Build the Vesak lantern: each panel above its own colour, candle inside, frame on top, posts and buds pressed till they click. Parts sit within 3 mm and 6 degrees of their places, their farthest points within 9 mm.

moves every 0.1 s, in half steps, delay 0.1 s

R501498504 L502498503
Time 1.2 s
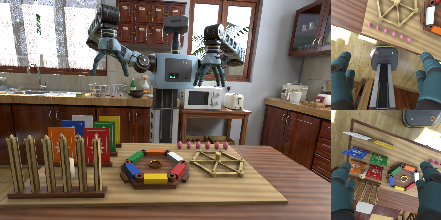C511 R443499429500600500593500537112t519434631i519566631m481566631r481434631e406455495 L552507443500600500407500463112t519566631i519434631m481434631r481566631e602469499

R501494504 L502494503
R501482504e500482497 L502482503e497484500
R502464503e500464497 L501464504e497464500
R502444503e500448497 L501444504e497448500
R501430504e502440496 L501432504e494438499
R501430504e503438498 L501432504e494438499
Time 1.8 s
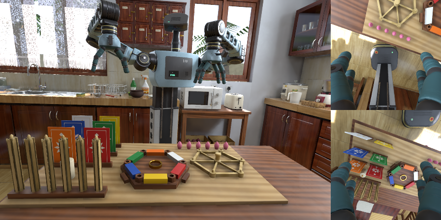C511 R443494429500600500593500538112t519434631i519566631m481566631r481434631e406451495 L552503443500600500407500463112t519566631i519434631m481434631r481566631e602465499

R501438504e503442498 L500438503e496442498
R501444502e500444497 L501444502e496446498
R501442502e500444497 L501442502e497444500
R501446502e500446497 L502448503e499446498
R501460504e499452498 L501460504e502454499
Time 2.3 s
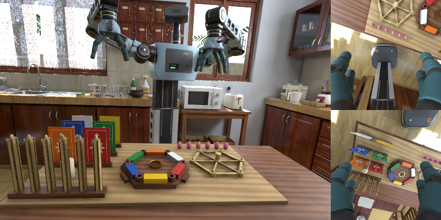C511 R443482429500600500593500538112t519434631i519566631m481566631r481434631e406439495 L552490443500600500407500463112t519566631i519434631m481434631r481566631e601453499

hold
hold
hold
hold
hold
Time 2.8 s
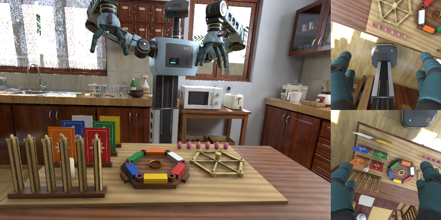C511 R443477429500600500593500537112t519434631i519566631m481566631r481434631e406433495 L552485443500600500407500463112t519566631i519434631m481434631r481566631e602447499

hold
hold
B505496495
B516488486
R499500498 B529478476
